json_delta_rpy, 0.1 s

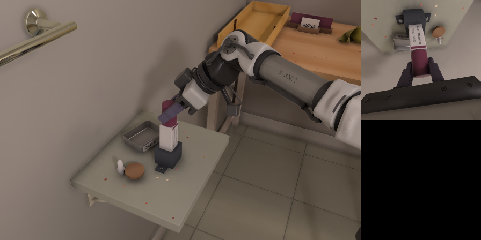R 705 -497 147, 45 -48 -75, 73 68 0, 34. Camera 1015 13 571, -45 -66 -60, -83 55 2

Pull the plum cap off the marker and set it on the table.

{"arm": {"position": {"x": -2.2, "y": 0.4, "z": 0.4}, "rotation": {"roll": -0.4, "pitch": -1.0, "yaw": 0.0}, "grip": 0.00}}
